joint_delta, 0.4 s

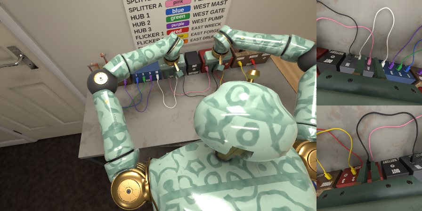R joints 131 32 -107 90 -109 95 -152, 628 -163 83, 17 0 -99, 1 100 0, 11. L joints 133 16 -106 84 -105 96 -144, 614 52 104, 18 0 -98, 1 100 0, 24. Torso joints 135. Base. Camera 96 128 692, 51 2 -86, -13 -99 -9

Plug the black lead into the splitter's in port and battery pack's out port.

R500499500500500500500489 L502509498508501502497500 B500500500
